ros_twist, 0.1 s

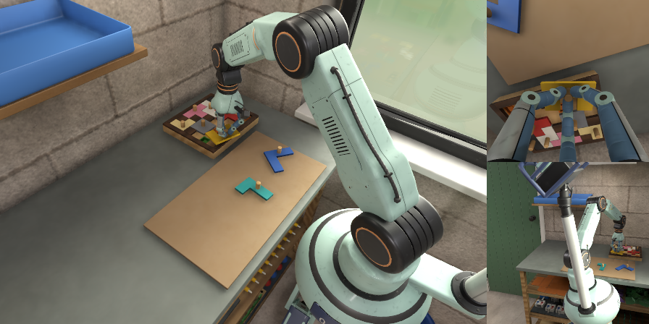R -272 -522 80, 1 1 -100, 61 -79 0, 8, tips 0 -11 146, 11 6 146, -10 6 146. Base. Camera 430 -88 737, -64 -33 -69, -51 86 7

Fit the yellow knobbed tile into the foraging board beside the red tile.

twist: {linear: {x: -0.258, y: -0.040, z: -0.011}, angular: {x: 0.00, y: 0.00, z: 0.69}}
gripper: {position: 0.000}
thumb: {thumb_x: 0.000, thumb_y: 0.000, thumb_z: 0.000}
index: {index_x: 0.000, index_y: 0.000, index_z: 0.000}
middle: {middle_x: 0.000, middle_y: 0.000, middle_z: 0.000}
cmd_vel: {linear: {x: 0.000, y: 0.000}, angular: {z: 0.00}}
